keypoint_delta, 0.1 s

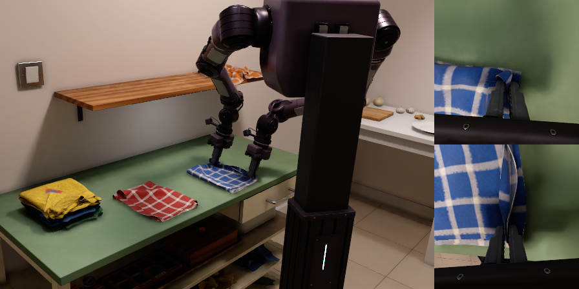R 166 683 1617, -24 97 -10, 65 24 72, 6. L 18 681 1747, -24 97 5, 66 12 74, 7. Base. Camera 1492, 1 33 94, 100 -4 0

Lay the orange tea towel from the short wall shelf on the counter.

R502500502492497493507502509 L501500500509501511494500496 B500500500
